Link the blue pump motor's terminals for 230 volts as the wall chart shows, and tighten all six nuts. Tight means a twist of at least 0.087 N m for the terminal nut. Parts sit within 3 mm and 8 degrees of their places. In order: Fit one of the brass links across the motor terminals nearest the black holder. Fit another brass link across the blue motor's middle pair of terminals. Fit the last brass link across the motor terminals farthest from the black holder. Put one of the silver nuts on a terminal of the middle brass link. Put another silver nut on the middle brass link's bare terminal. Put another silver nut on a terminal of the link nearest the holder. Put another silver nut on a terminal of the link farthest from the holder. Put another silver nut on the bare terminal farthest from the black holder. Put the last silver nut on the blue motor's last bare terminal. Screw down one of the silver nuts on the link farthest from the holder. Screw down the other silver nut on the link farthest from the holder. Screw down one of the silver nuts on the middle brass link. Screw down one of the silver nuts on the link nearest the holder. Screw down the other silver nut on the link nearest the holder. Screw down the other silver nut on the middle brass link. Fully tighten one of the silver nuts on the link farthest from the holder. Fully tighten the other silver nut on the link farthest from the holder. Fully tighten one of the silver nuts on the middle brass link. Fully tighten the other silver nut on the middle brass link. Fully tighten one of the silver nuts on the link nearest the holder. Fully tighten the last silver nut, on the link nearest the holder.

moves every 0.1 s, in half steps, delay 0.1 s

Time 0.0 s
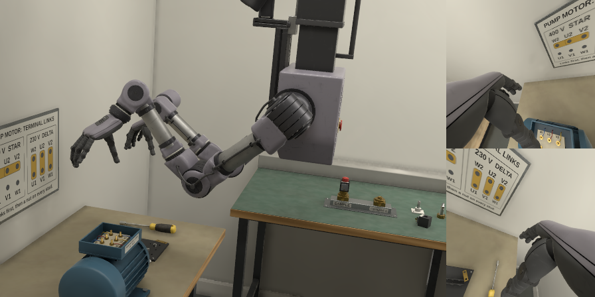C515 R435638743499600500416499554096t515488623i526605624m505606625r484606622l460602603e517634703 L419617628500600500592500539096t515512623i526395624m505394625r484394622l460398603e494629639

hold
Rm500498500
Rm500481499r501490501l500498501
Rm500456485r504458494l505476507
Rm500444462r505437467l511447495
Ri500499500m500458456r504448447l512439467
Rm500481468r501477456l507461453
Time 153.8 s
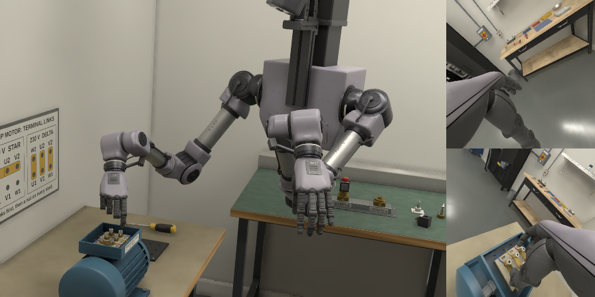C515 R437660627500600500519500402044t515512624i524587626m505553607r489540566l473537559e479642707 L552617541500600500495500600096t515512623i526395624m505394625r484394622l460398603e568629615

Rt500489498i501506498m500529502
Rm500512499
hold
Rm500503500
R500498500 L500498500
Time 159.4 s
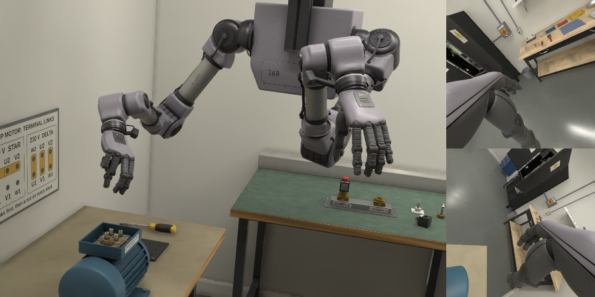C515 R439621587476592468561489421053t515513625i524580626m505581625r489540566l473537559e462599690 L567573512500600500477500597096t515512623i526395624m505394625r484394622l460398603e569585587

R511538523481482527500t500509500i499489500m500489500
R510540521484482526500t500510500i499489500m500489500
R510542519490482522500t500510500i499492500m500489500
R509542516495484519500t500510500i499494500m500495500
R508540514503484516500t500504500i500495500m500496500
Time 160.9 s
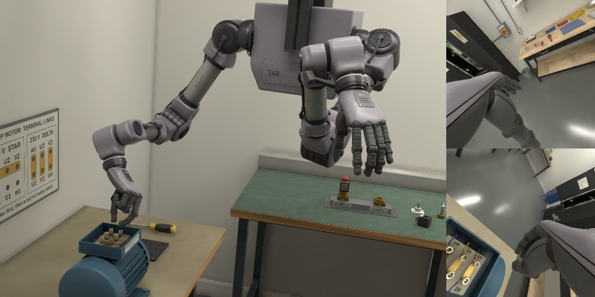C515 R441651603476593472592513464013t515533625i522561625m505561625r489540566l473537559e468602694 L567573512500600500477500597096t515512623i526395624m505394625r484394622l460398603e569585588

R489532517530480483500
R491530514528480482500
R493528508525482484500
R494524504521484484500
R497522503516486485500
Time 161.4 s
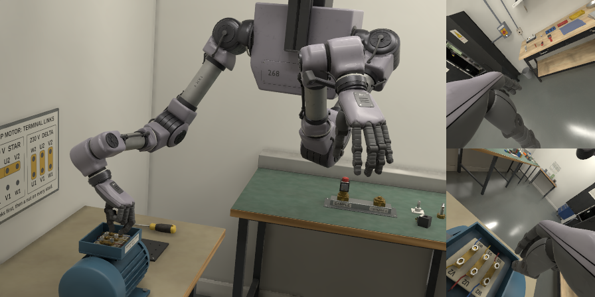C515 R439660607494600494599505484013t515533625i522561625m505561625r489540566l473537559e466601675 L567573512500600500477500597096t515512623i526395624m505394625r484394622l460398603e569585588

R497520501512492491500
R500518500505496498500
hold
hold
hold
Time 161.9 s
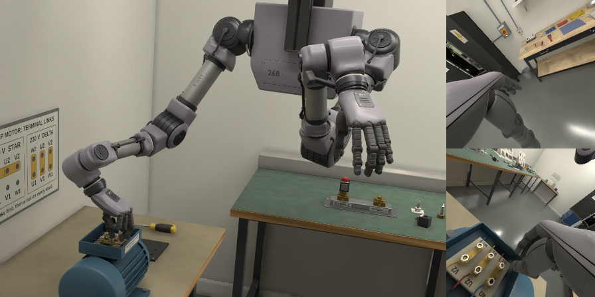C515 R439664608500600500599500490013t515533625i522561625m505561625r489540566l473537559e466600665 L568573512500600500477500597096t515512623i526395624m505394625r484394622l460398603e569585588

hold
R493504506500506500500
R489506513500510500500
R484506522500518500500
R481506523500526500500
R482508521500528500500
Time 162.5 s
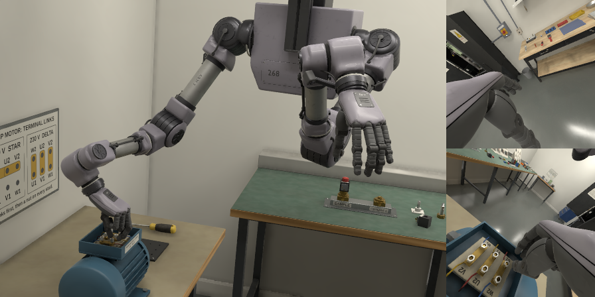C515 R437664610500600500598500482013t515533625i522561625m505561625r489540566l473537559e464600669 L568573512500600500477500597096t515512623i526395624m505394625r484394622l460398603e569585587

R487508517500528500500
R495508509500530500500
R499510504500528500500
R500510500498522499500
R500510500500514500500t500503500i500499500m500498500
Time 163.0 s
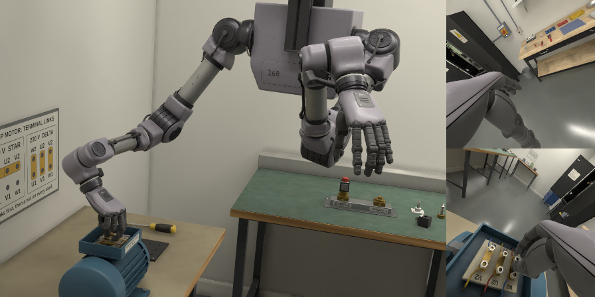C515 R434667614500600500590500456013t515533625i522561625m505561625r489540566l473537559e462599679 L567573512500600500477500597096t515512623i526395624m505394625r484394622l460398603e569585587

R500508500500508500500t500506500i500495500m500495500
Rm500495500
R500502500t500506500i500495500m500494500
R500500500499502502500t500501500i500496500m500499500
Rt501508497i500496499m500496498
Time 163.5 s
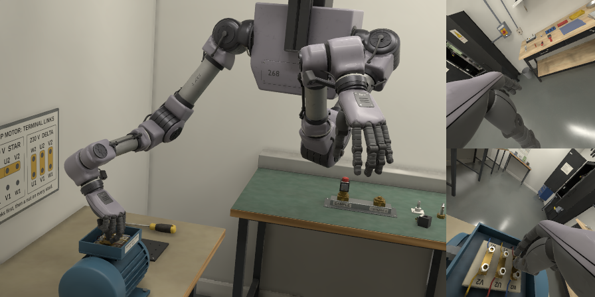C515 R434668614500600500587500450005t515537625i521557626m505556626r489540566l473537559e463599680 L567573512500600500477500597096t515512623i526395624m505394625r484394622l460398603e569585587

R500500500500502500500t501516494i499493497m500494496r500500497l500500498
R500500500500508500500t502518492i499492496m500492495
R500500500500518500500t502518493i499491496m500492496r500500497l500500497
R500500500500534500500t502518493r500500497
R502500501500550500500t502519493i499491497m500491496l500500498
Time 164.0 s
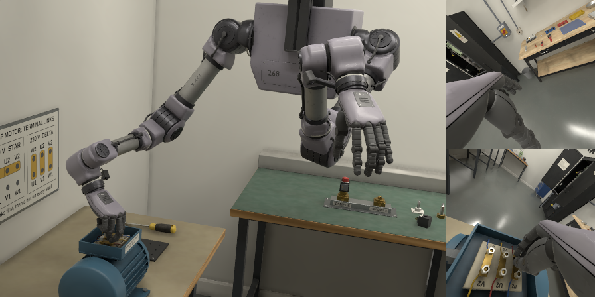C515 R434669614500600500583500444001t515540624i521556625m505555625r489540563l473537557e463600683 L567573512500600500477500597096t515512623i526395624m505394625r484394622l460398603e569585587

R502500501500566500500r500500497l500500498
R502500501500578500500i499490496r500501497l500500498
R504500501498588499500l500501498
R503500499497590501500r500501497l500501498
R503500497499592502500
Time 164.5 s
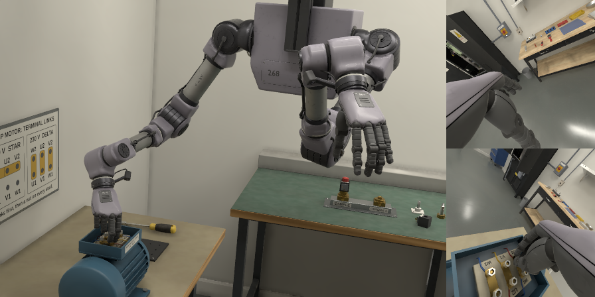C515 R434669614500600501532500405000t515540624i521556625m505555625r488541558l473538554e468600701 L568573512500600500477500597096t515512623i526395624m505394625r484394622l460398603e569585587

R503500497500594500500
R501500496500594500500r500501499l500501498
R501500496499594502500
R501500496501594503500
R500500494501594503500
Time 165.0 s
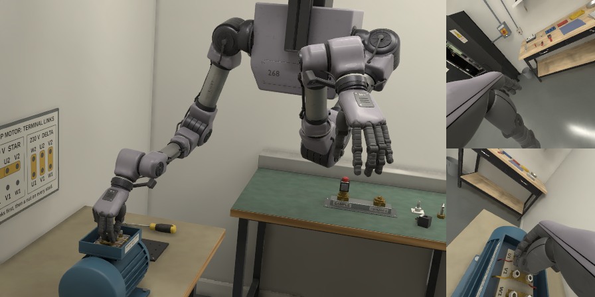C515 R435669614501600500449500414000t515540624i521556625m505555625r488542556l472539551e489608703 L568573512500600500477500597096t515512623i526395624m505394625r484394622l460398603e569585587

R499500496501592503500
R498498495502592501500
R498498495502594501500
R498500495502594501500
R496500494502594501500
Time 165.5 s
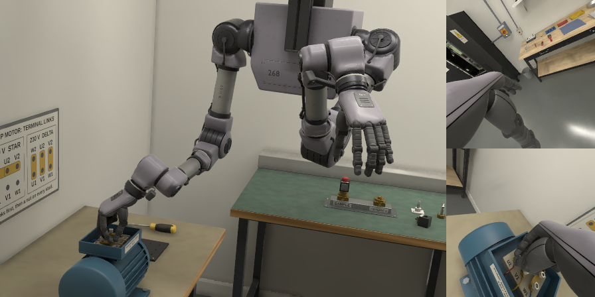C515 R435669613501600499401501484000t515540624i521555625m505555625r488542556l472539551e503613686 L568573512500600500477500597096t515512623i526395624m505394625r484394622l460398603e569585588

R495498496502596501500
R495498496502594501500
R494498498503594499500
R494498498503588499500
R494498500504582499500t502515495i499493498m500493497l500501500
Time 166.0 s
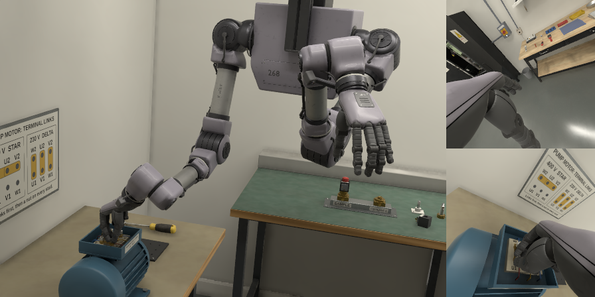C515 R434669613500600498424501565000t515540624i521555625m505555625r488542556l472539551e500611664 L568573512500600500477500597096t515512623i526395624m505394625r484394622l460398603e569585588

R496498501503568499500t501505498i500498499m500498499
R497498501503556499500t501500500i500501500m500501500l500499500
R497498501503538499500t500499500l500499500
R497498501503524499500i500501500m500501500
R499498502501512498500t500500499i500501500m500501500
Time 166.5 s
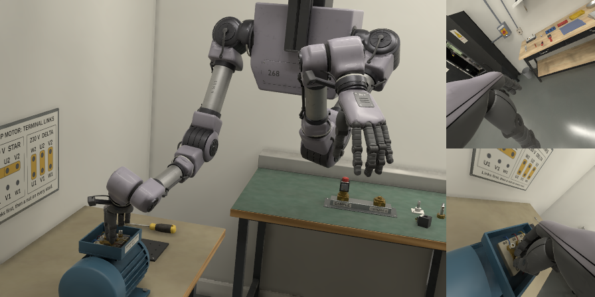C515 R434669613500600500472500596004t514537625i521556625m505556625r488542556l473539551e491606651 L567573512500600500477500597096t515512623i526395624m505394625r484394622l460398603e569585588

Rt501498500i500503500m500503500
Rt501497500i500505500m500505500
R500500500502500501500t501497500
Ri500501500m500504500
Ri500499500m500503500
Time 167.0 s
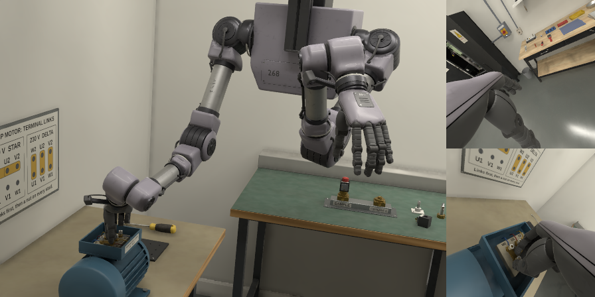C515 R433668613500600500477500597011t515534625i522561625m505560625r488542556l473539551e490605650 L567573512500600500477500597096t515512623i526395624m505394625r484394622l460398603e569585587

Rt499500500m500503500
Ri500499500
R501498503500496500500t500501500
R503492503500492500500m500502501
R504490501500482500500
R503490499500470500500m500500501
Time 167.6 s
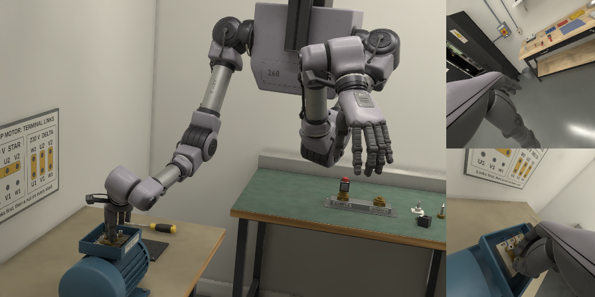C515 R434667613500600500473500596012t515534624i522559625m505562625r488542556l473539551e490606651 L567573512500600500477500597096t515512623i526395624m505394625r484394622l460398603e569585587

R501492498500456500500t500499500m500499500r500499503l500499503
R502496501500442500500i500501500m500498500r500498506l500499505
R502498501500426500500r500497507l500498505
R504500501500410500500r500499506l500499505
R504502501498402499500r500500504l500500504
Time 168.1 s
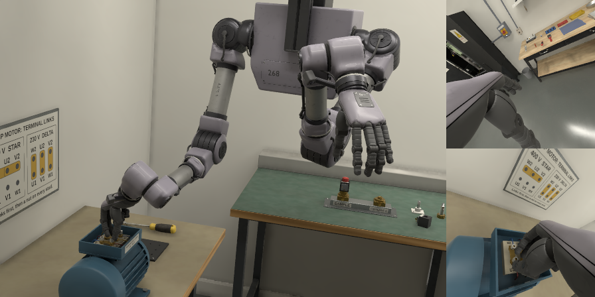C515 R434666613500600500428500569012t515533624i522560625m505561625r489540562l473537556e498610660 L568573512500600500477500597096t515512623i526395624m505394625r484394622l460398603e569585587

R503502503498398499500
R499500504499398502500r500500502
R499500502499398502500
R499500502498400499500
R499500502498400499500
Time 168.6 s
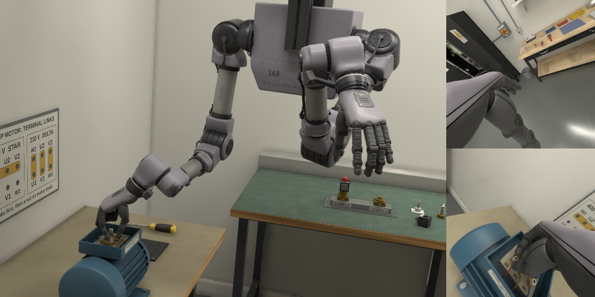C515 R435666614500600501402500482012t515533624i522560625m505561625r489540566l473538559e504613684 L568573512500600500477500597096t515512623i526395624m505394625r484394622l460398603e569585587

R497498503498398499500
R497498501498402499500
R497500501499398497500
R497500501499400497500
R496498501499400497500
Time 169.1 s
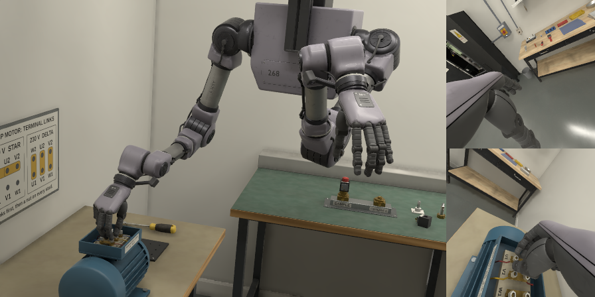C515 R435666614499600501457501410012t515533624i522560625m505561625r489540566l473538559e489608704 L568573512500600500477500597096t515512623i526395624m505394625r484394622l460398603e569585587

R496498501499400497500
R496498499499400496500
R496498499499398496500
R497496497499398496500
R499498497501398496500
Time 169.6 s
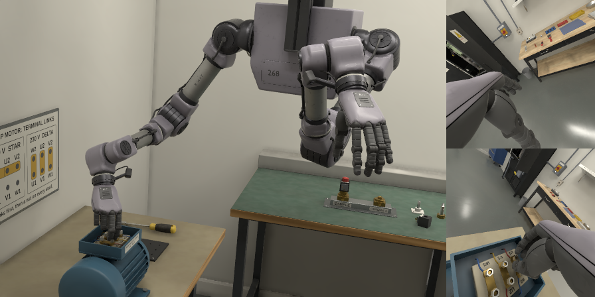C515 R434666614499600500547501412012t515533624i522560625m505561625r489540566l473538559e466599701 L567573512500600500477500597096t515512623i526395624m505394625r484394622l460398603e569585588

R499498496501404496500
R501498496501414498500
R503500499501430498500
R502504501503450497500
R500506500503464499500
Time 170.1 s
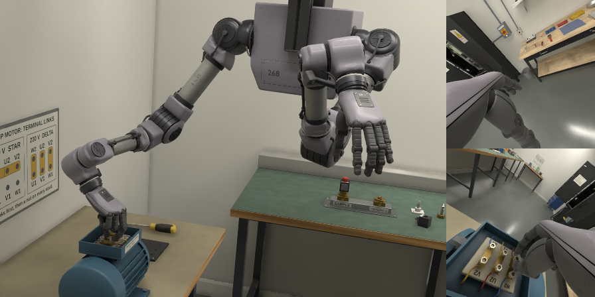C515 R434667614499600499595500470012t515533624i522560625m505561625r489540566l473538559e462599677 L568573512500600500477500597096t515512623i526395624m505394625r484394622l460398603e569585588

R500508500503476499500
R500508500503484499500t500504500i500498500m500497500
R500506500500492500500t500505500i500496500m500495500
Rt500505500
Rt500505500i500496500m500495500
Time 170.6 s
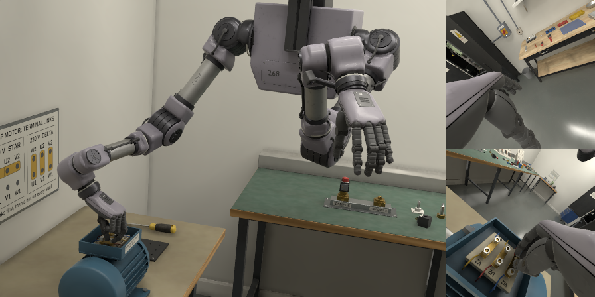C515 R434668614500600500599500487006t515537625i521558625m505557625r489540566l473538559e463599667 L567573512500600500477500597096t515512623i526395624m505394625r484394622l460398603e569585588

R500500500500502500500t501500500i500496500m500501500
Rt501504498i500499499m500498499
R500502500500506500500t501511496i500496498m500495497r500500498l500500498
R500502500500514500500t501516495i500495498m500493497r500500497
R499500502500526500500l500500497
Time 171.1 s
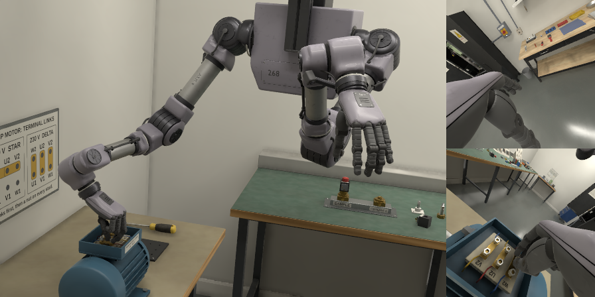C515 R434669614500600500599500483003t515538624i521556625m505555625r489540565l473538558e463599668 L567573512500600500477500597096t515512623i526395624m505394625r484394622l460398603e569585587

R501500503500540500500t502513495i500494498r500500497
R501500503500558500500t502513495i499493497m500494497r500500497l500500498
R503500503500574500500t502515494i499492497m500492496l500500498
R503500503500588500500t502517494i499491497m500491496r500500497l500500498
R504500501498592499500t502518493l500501498
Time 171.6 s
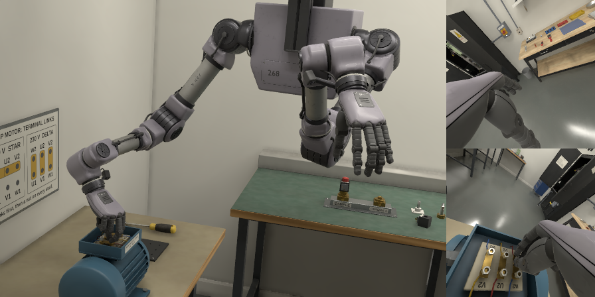C515 R434668614499600501578501437001t514540624i521556625m505556625r489540561l473538555e463600684 L567573512500600500477500597096t515512623i526395624m505394625r484394622l460398603e569585587

R504500501498594499500r500501497l500501498
R504502499500594500500i499491496m500491495l500501498
R504502499500594500500
R504500499497594501500t503517493r500501498l500501498
R503500497497596501500
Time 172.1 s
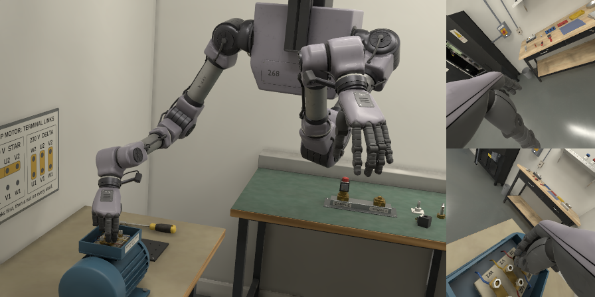C515 R434669614500600501501501400000t514540624i521556625m505556625r488541557l473539552e472602704 L567573512500600500477500597096t515512623i526395624m505394625r484394622l460398603e569585587

R501500496500596500500
R501500496500594500500r500501499l500501500
R501500496501596503500
R499500496501594503500
R500500494501596503500
